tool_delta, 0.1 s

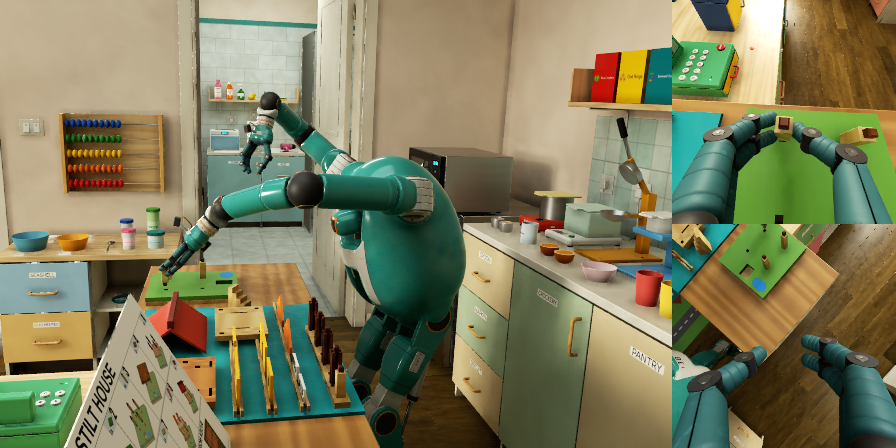R -268 257 2007, -20 93 -32, -82 2 57, 38, tips 0 -28 145, 12 27 147, -12 27 146. L -457 491 1620, -68 72 -15, -20 1 98, 12, tips 0 15 144, 12 -14 146, -12 -15 146. Base. Camera 578, 1 21 98, 100 -3 0

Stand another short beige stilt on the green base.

R500500500500500500501t500501500i500500500m500500500 L499500501500500500488t500481490i500516493m500516494 B500500500
